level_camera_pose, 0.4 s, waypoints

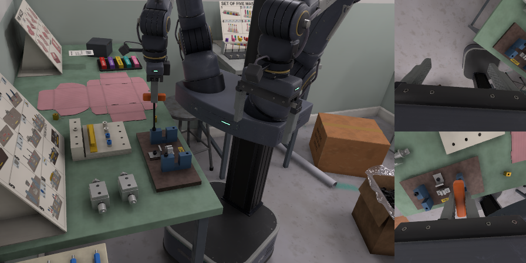R -100 447 917, 0 100 0, -13 0 99, 17. L 163 346 604, 0 100 0, -75 0 66, 110. Base. Camera 633, 4 52 85, 100 -7 0
R475612479500600500487500599017 L541587401500600500425500566110 B500500500

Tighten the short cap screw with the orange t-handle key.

R475609476500600500433500574000
